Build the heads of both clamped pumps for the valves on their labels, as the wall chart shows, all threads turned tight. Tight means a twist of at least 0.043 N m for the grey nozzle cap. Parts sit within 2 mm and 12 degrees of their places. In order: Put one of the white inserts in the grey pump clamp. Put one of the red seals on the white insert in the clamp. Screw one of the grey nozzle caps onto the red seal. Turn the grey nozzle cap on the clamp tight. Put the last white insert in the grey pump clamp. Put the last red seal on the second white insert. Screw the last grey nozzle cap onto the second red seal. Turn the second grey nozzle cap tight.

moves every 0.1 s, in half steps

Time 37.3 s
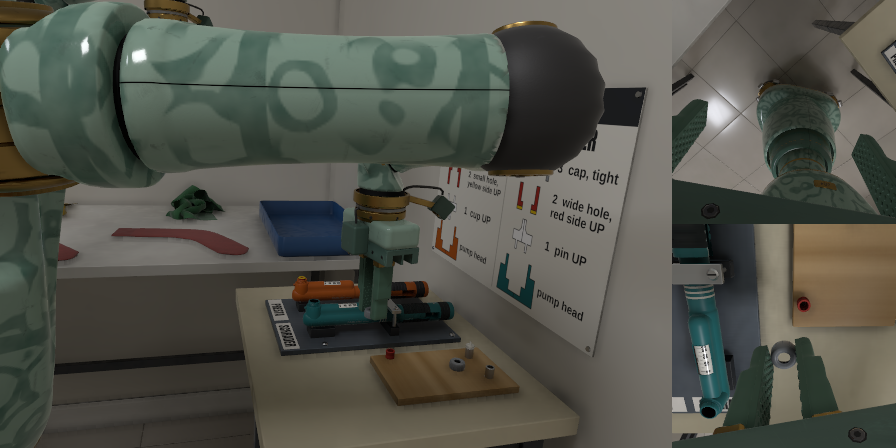C514 R515565401500600499550499413018e530497329 L430504462500600500576500435110e361464474

R439474578500466502500
R439482580502466502500
R439490580502468500500
R441496578502470500500
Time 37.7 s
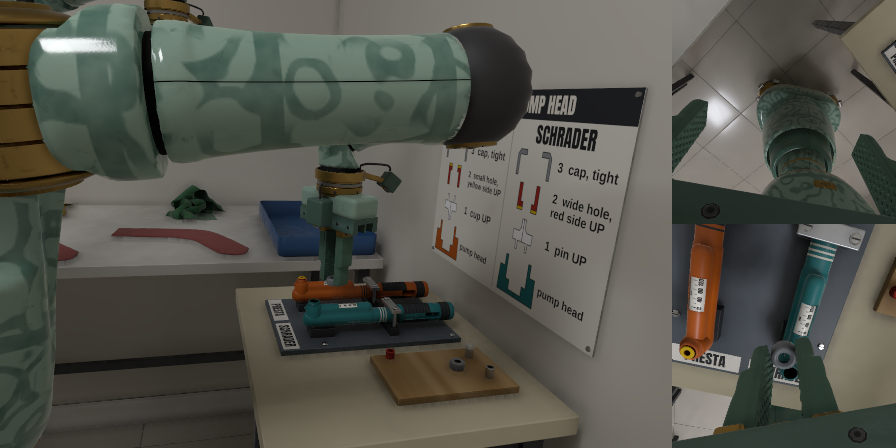C514 R502562418500600500570500428018e526494349 L430504462500600500576500435110e361464474

R442500575500472500500
R450502564500474500500
R462502549502480500500
R477502531502488500500
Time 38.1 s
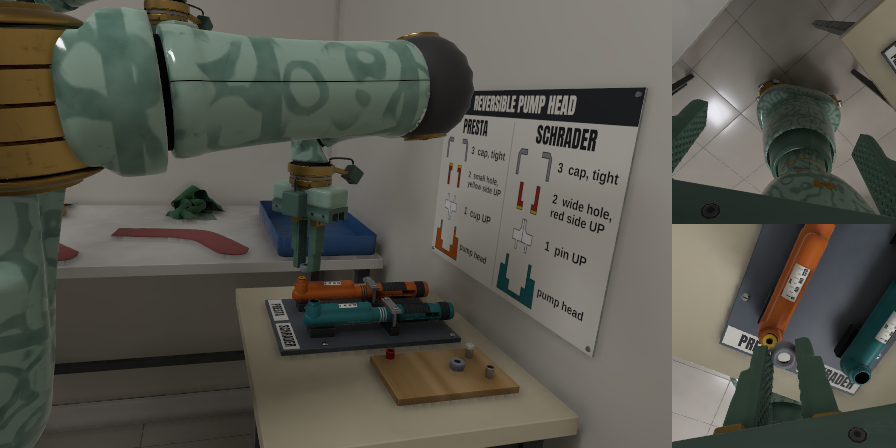C514 R492562431500600499581500441018e520494365 L430504462500600500576500435110e361464474

R487502517502492500500
R493500507
hold
hold
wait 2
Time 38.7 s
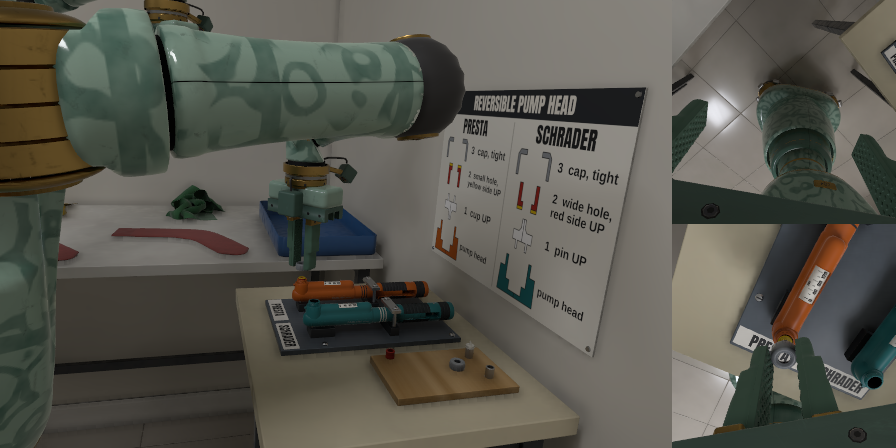C514 R491563433500600500582500443018e518495367 L430504462500600500576500435110e361464474

R502506498
R502514498
R500514498
R500510498
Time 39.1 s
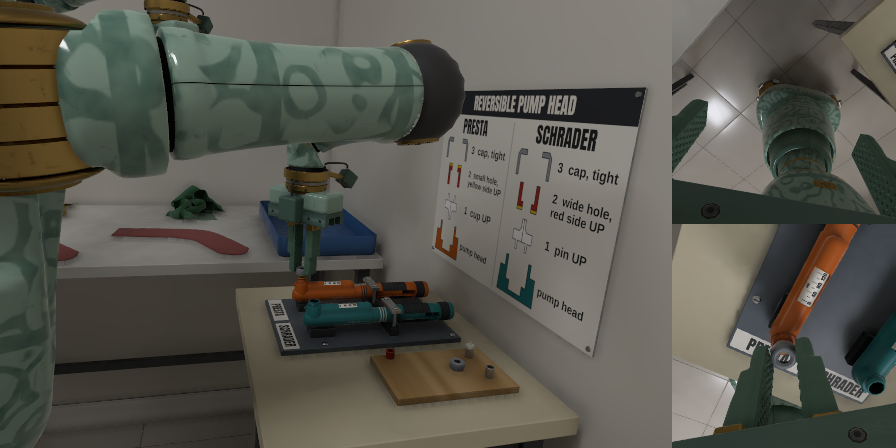C514 R491565433500600500582500443018e518496367 L430504462500600500576500435110e361464474

R500506500
R500504500
R500504500
R500504498
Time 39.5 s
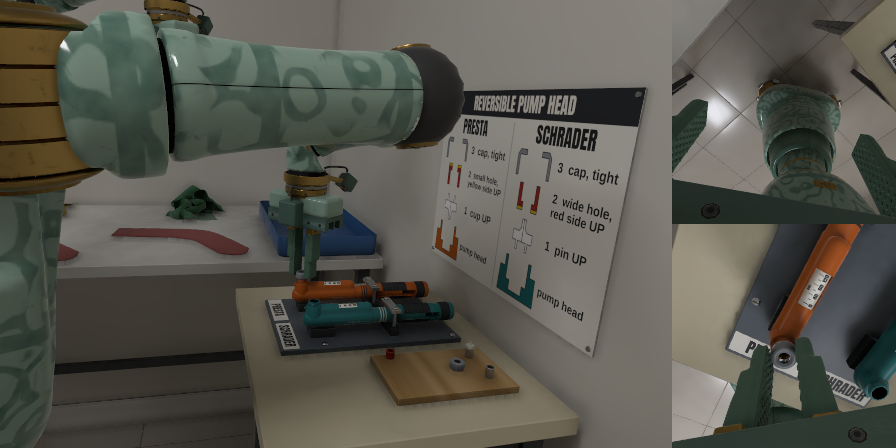C514 R491566433500600500582500443018e518497367 L430504462500600500576500435110e361464474

R500504498
hold
R500502500
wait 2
R498500500
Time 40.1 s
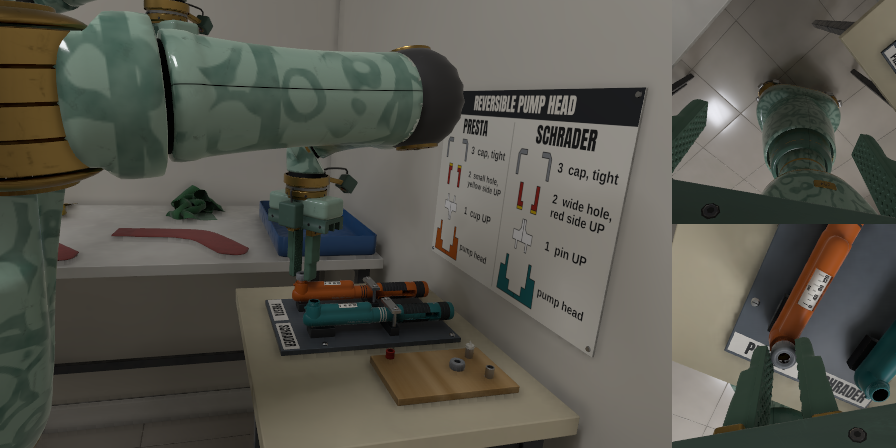C514 R491567433500600500582500443018e518497367 L430504462500600500576500435110e361464474

R498496500
hold
hold
R500500498
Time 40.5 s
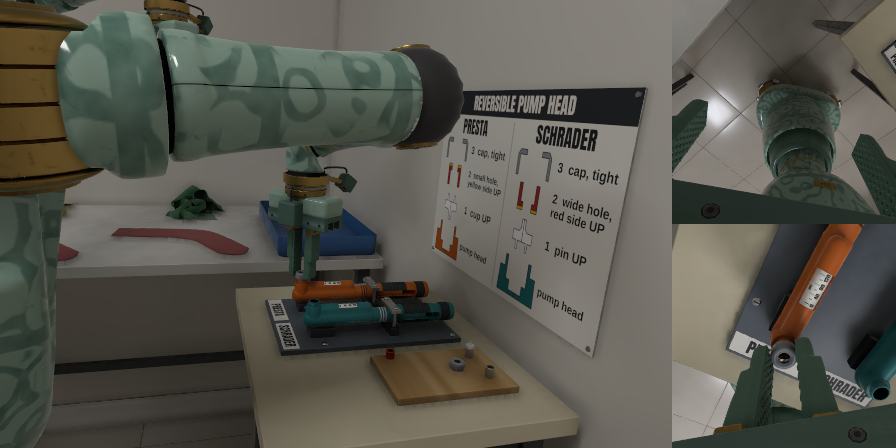C514 R491566433500600500582500443018e518497367 L430504462500600500576500435110e361464474

R500502500
R500504500
R500504498
R500502498
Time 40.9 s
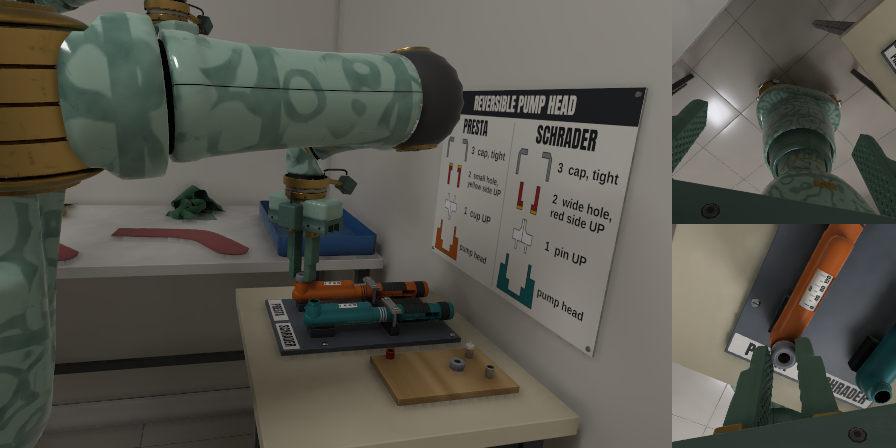C514 R491567433500600500582500443018e518497367 L430504462500600500576500435110e361464474

hold
hold
R500498498500520500500
R500498498500546500500
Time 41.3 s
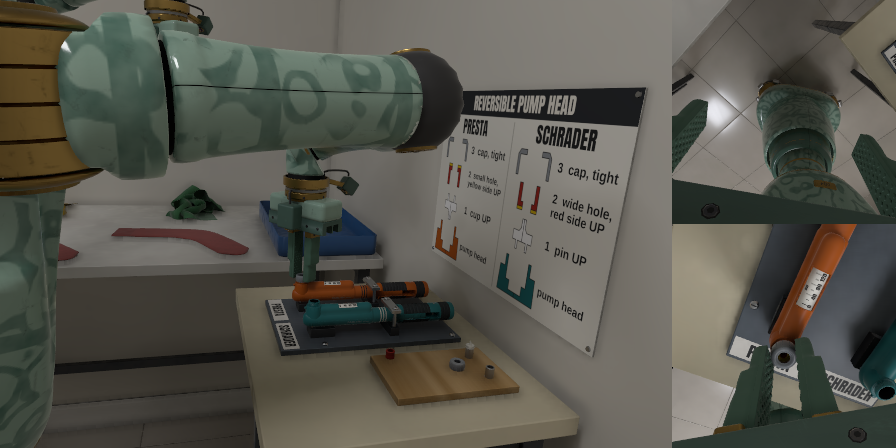C514 R491567433500600500576500435018e518497367 L430504462500600500576500435110e361464474

R500500500500572502500
R500500500500592502500
R500500500500602500500
R500500500500606500500e502526498
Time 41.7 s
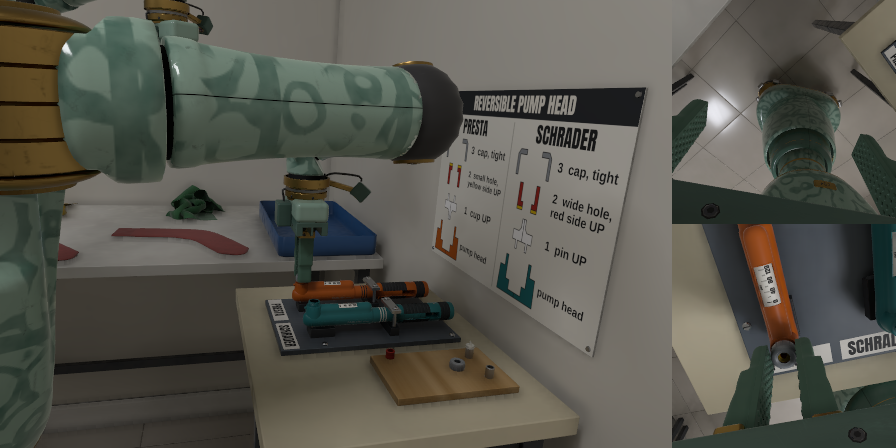C514 R491567433500600500516500401018e519500367 L430504462500600500576500435110e361464474

R500500500500604500500
R500500500500604500500
R500500500500606500500
R500500500500604500500
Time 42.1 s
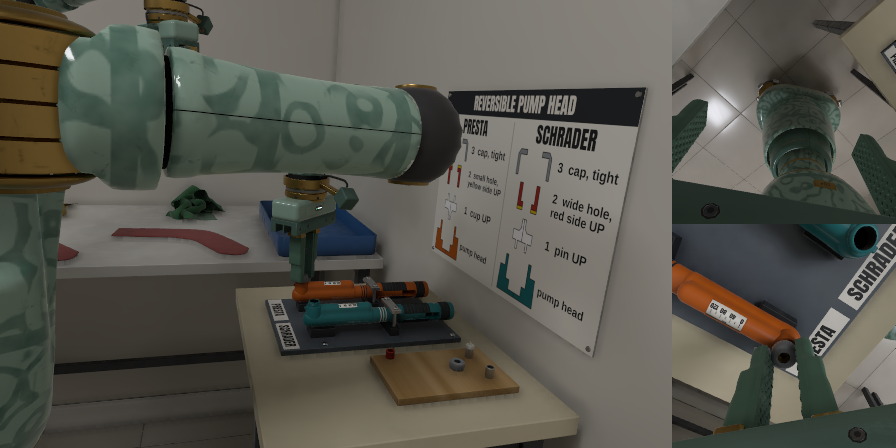C514 R491567433500600500441500419018e519505366 L430504462500600500576500435110e361464474

R500500500500606500500
R500500500500604502500
R500500500502604502500e499532496
R500500500500606500500
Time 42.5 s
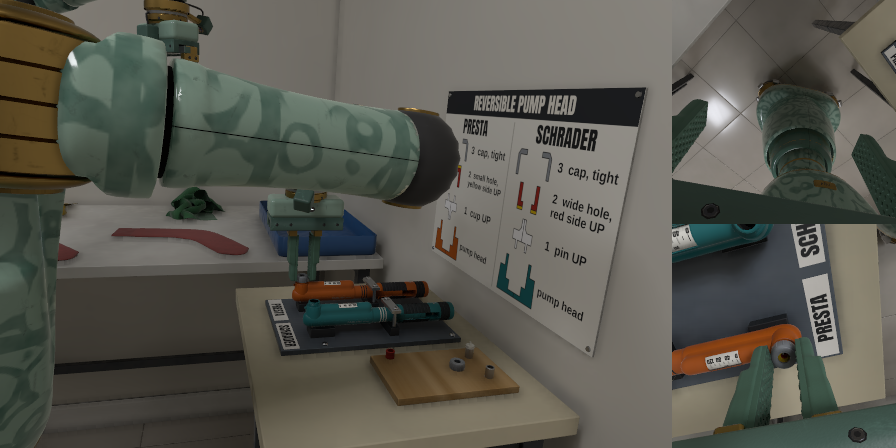C514 R491567433500600500401500484018e519510366 L430504462500600500576500435110e361464474

R502500500500606500500
R502500500500604500500
R502500500500604500500
R502500500500604500500
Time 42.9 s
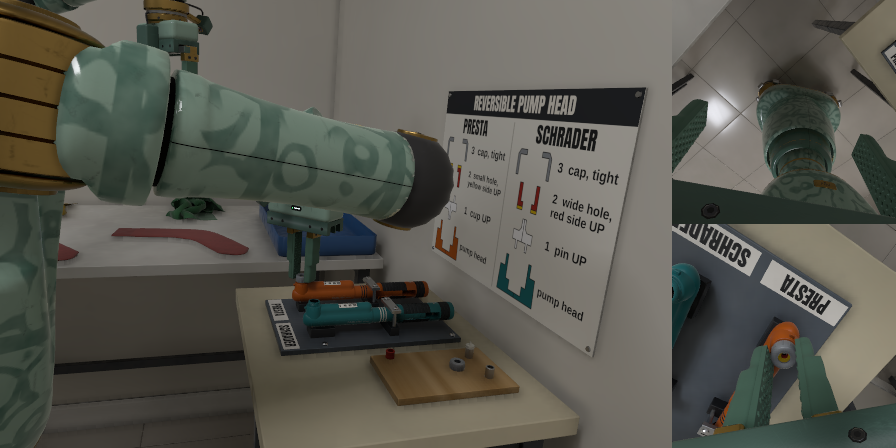C514 R491568433500600500419500559018e518515366 L430504462500600500576500435110e361464474

R502500500500606500500
R502500500500606500500
R502500500500604500500e498506500
R502500500500606500500e502494500
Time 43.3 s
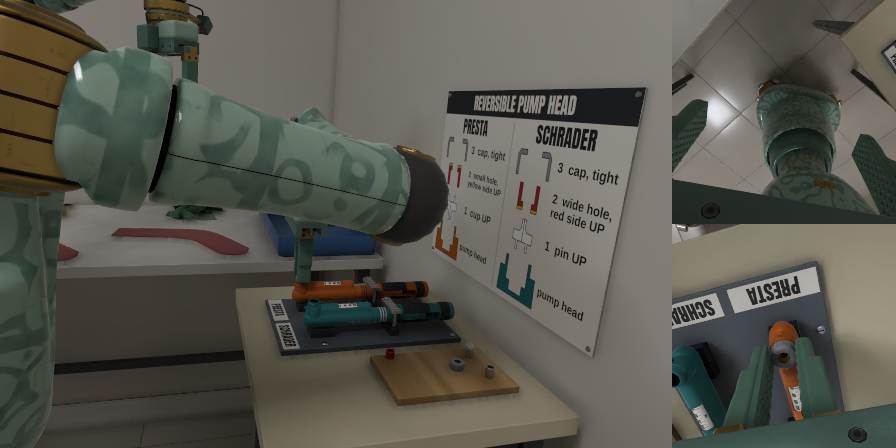C514 R491568433499600500485500599018e517519365 L430504462500600500576500435110e361464474

R502500500500604498500
R502500500500600498500e500498500
R502500500500582500500
R502500500500558500500e500496500
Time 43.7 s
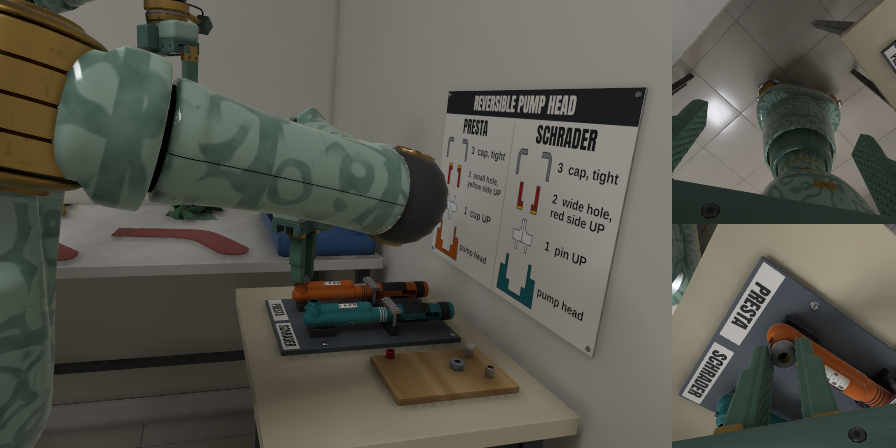C514 R491568433500600500550500587018e517519365 L430504462500600500576500435110e361464474

R502500500500530500500
R502500498500510500510e504490499
R502500498500502500508
hold
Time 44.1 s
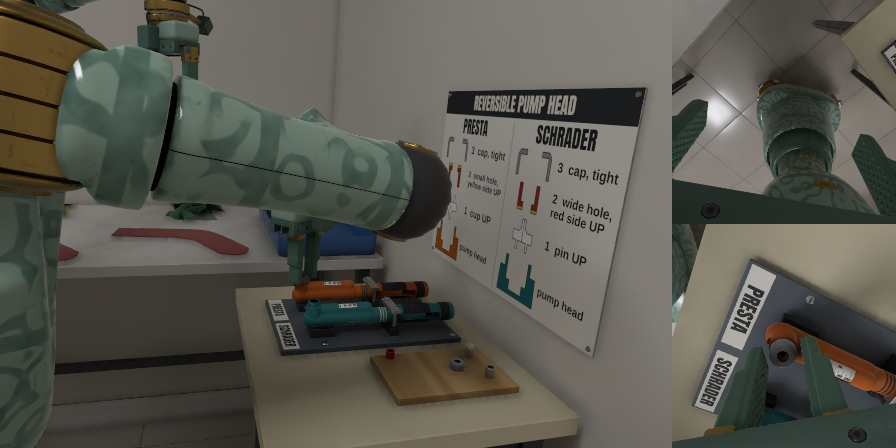C514 R491568433500600500558500582026e518518365 L430505462500600500576500435110e361464474

R498498500500498500500
R498498500500494500500
R500500500500478500500
R500500498500456500500
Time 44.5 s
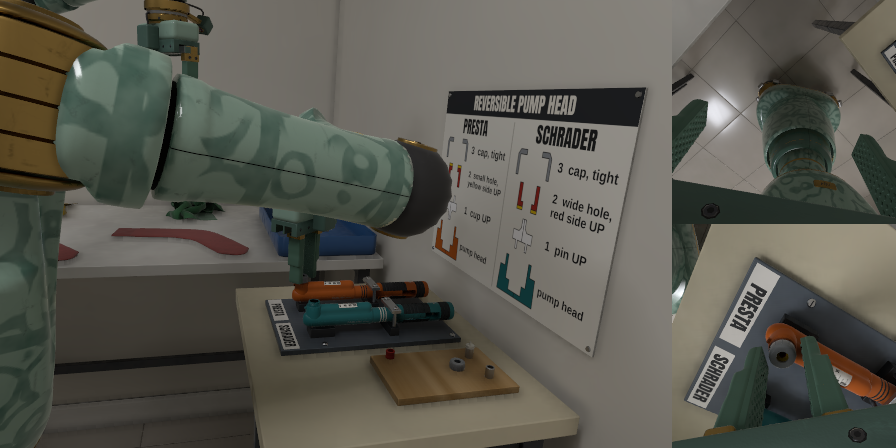C514 R491568433500600500547500588026e518517365 L430504462500600500576500435110e361464474

R500498498500428500500
R498498500500408500500
R500500500500398498500
R500498498502396500500
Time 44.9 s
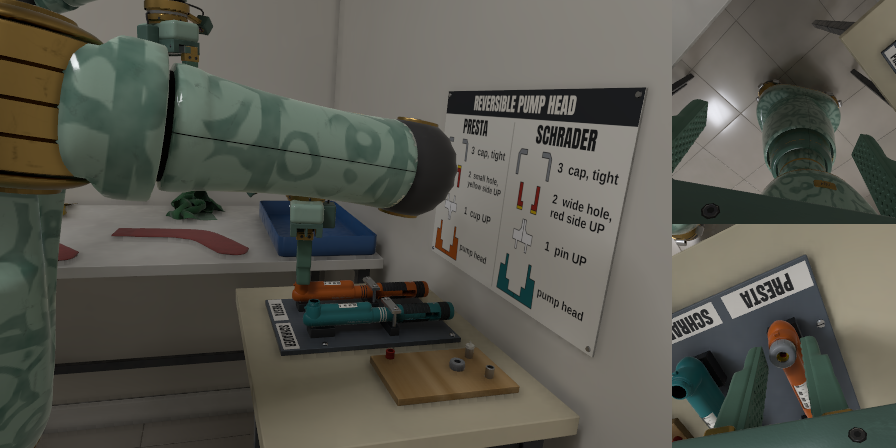C514 R491568433500600500481500598026e518512366 L430504462500600500576500435110e361464474

R500498498502396500500
R500498498500394500500
R498498500500394500500
R498498500500396500500
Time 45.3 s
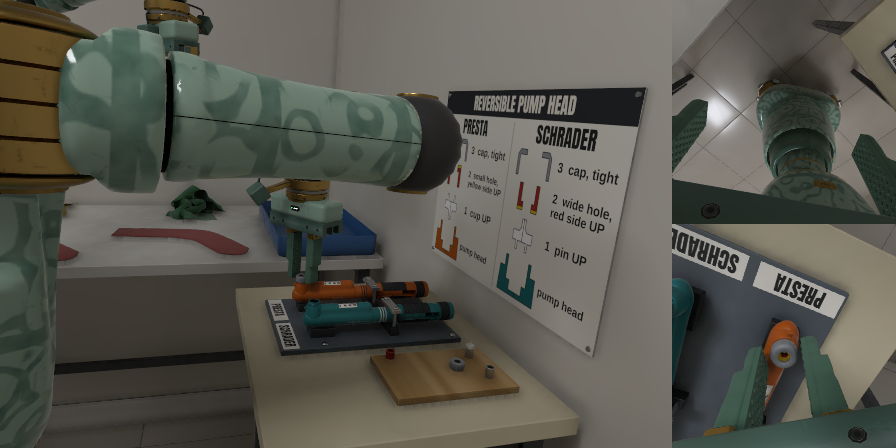C514 R491568433500600500417500555026e519507366 L430504462500600500576500435110e361464474

R500498498502396498500
R500498500502394500500
R500498500500396500500
R500500500500396500500
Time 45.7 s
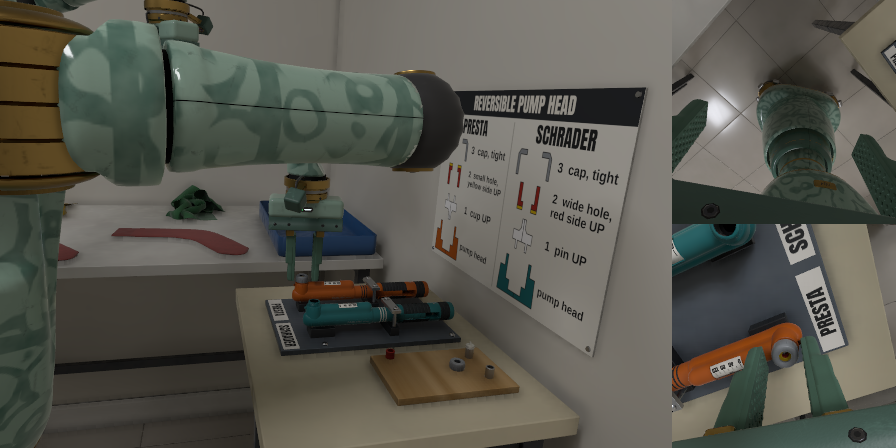C514 R491568433500600500402500480026e519502367 L430504462500600500576500435110e361464474

R498498498500396500500
R498498498500394500500
R500498500502396500500
R500498500502396500500
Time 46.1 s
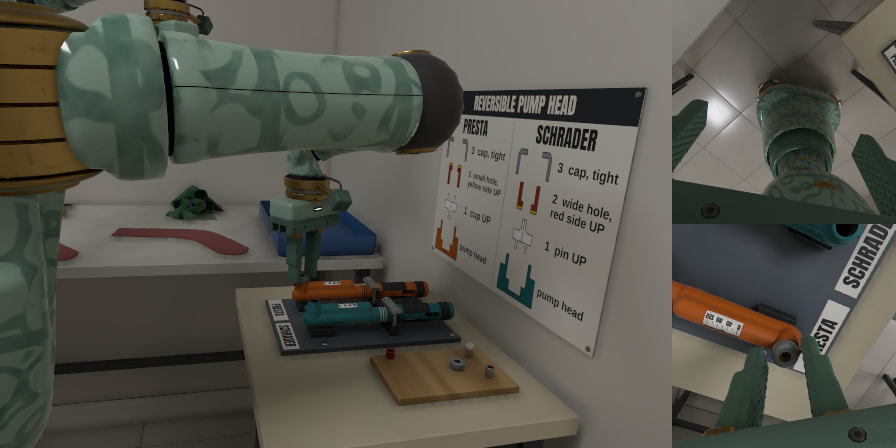C514 R491568433500600500445500416026e518498367 L430504462500600500576500435110e361464474

R500500498500396500500
R500500498500396498500
R500498500500396498500
R498498500500396500500
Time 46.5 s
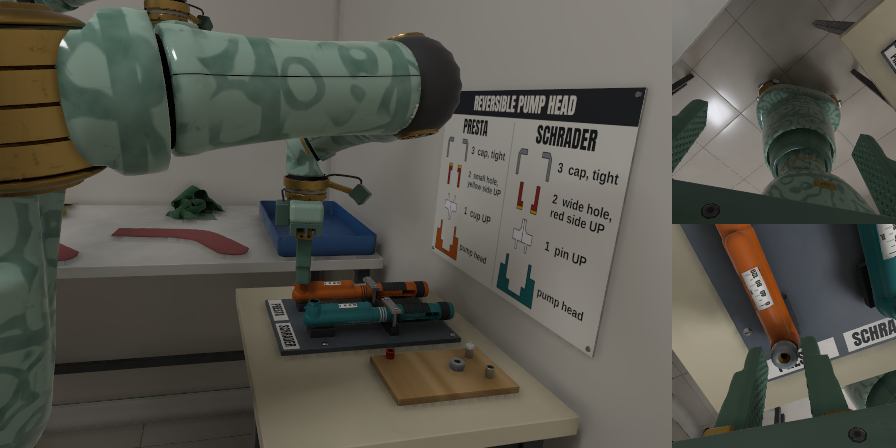C514 R491568433500600500521500402026e518494368 L430504462500600500576500435110e361464474

R500498500500394500500
R500498498500400500500
R500498498500418500500
R498500498500442500500
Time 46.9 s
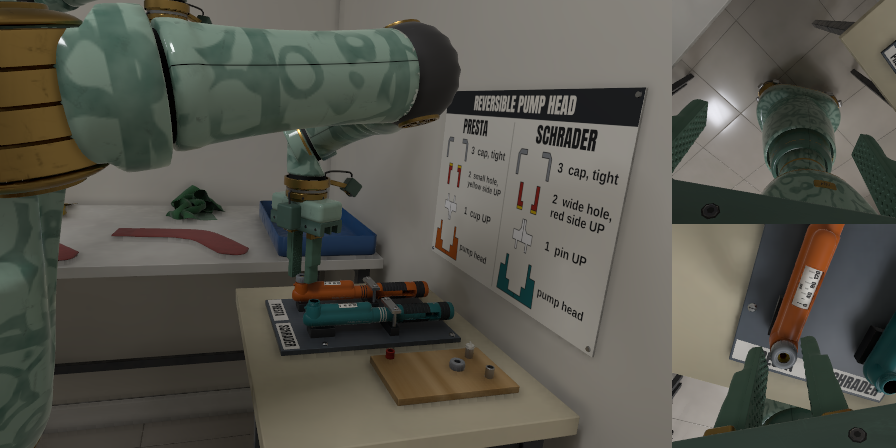C514 R491568433500600500577500436026e517491368 L430504462500600500576500435110e361464474

R498500500500470500500
R500498500500490500500
hold
hold
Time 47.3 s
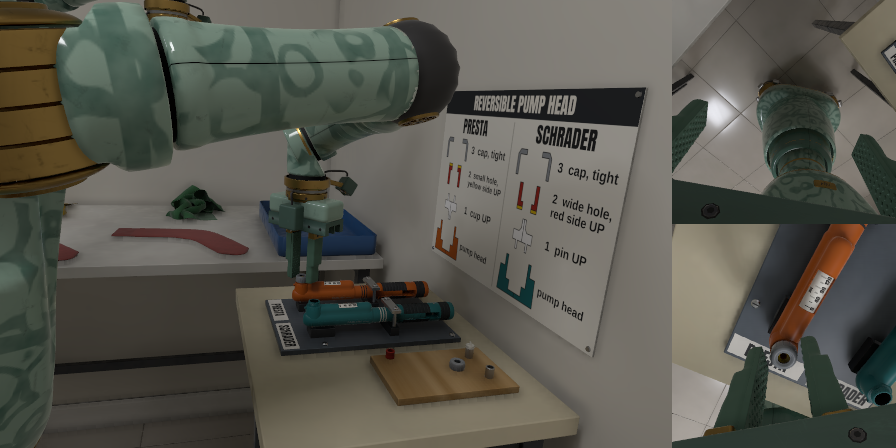C514 R491568433500600500582500443026e517491368 L430504462500600500576500435110e361464474

R498498498500500500488
hold
hold
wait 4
R500500500500522500500
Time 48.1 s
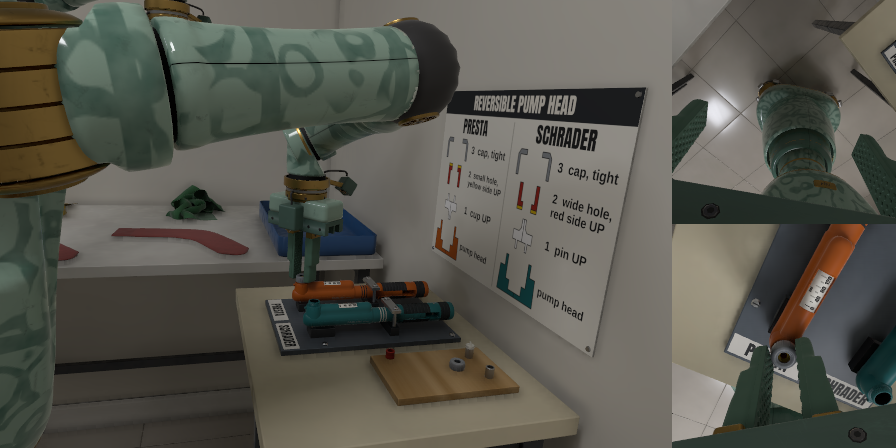C514 R491568433500600500582500443019e517491368 L430504462500600500576500435110e361464474

R500500500500546500500e504512497
R500500500500572500500
R500500500500594500500
R500500500500604500500
